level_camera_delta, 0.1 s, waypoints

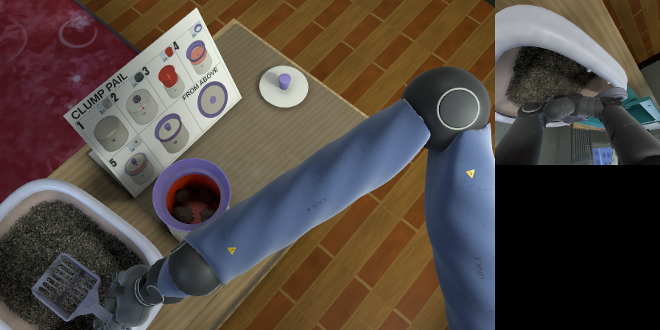R -283 993 111, -59 81 -7, 0 -9 -100, 0, tips 0 -2 164, 15 -26 119, -15 32 179. Base. Camera 1173, 0 92 40, 100 0 0

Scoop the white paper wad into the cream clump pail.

R500500501500500500500t500505498i500500499m500485496 B500500499
